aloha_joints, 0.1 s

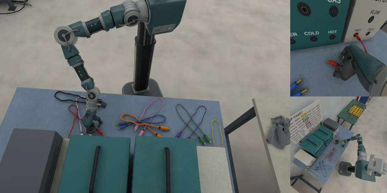R joints 2 82 -44 98 7 -32 136, 457 -481 25, 38 25 -89, 55 -84 0, 14, tips 17 26 106, 17 67 108, 6 43 75, -10 40 66, -21 39 60. Torso joints 785. Base. Camera 869 -408 1108, -44 22 -87, 31 95 8
[0.031, 1.425, -0.766, 1.703, 0.117, -0.559, 2.371, 0.15, 0.017, 0.026, 0.106, 0.017, 0.067, 0.108, 0.006, 0.043, 0.075, -0.010, 0.040, 0.066, -0.021, 0.039, 0.060, 0.785, 0.000, 0.000, 0.000]

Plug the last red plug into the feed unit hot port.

[0.047, 1.361, -0.767, 1.657, 0.102, -0.563, 2.338, 0.15, 0.017, 0.026, 0.107, 0.017, 0.067, 0.108, 0.006, 0.043, 0.075, -0.010, 0.041, 0.066, -0.021, 0.039, 0.060, 0.785, 0.000, 0.000, 0.000]
